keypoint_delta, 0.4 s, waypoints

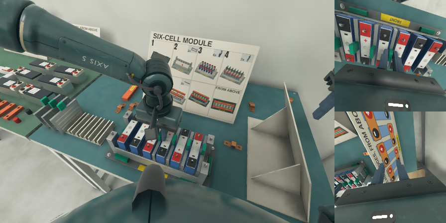R 377 260 225, 0 100 0, 91 0 -42, 33. L -21 382 255, 1 100 1, -94 0 35, 13. Base. Head -5 47. Camera 492, 0 73 68, 100 0 0

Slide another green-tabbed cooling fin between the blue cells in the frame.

R500500500 L500497500496499502505499498 B500500500
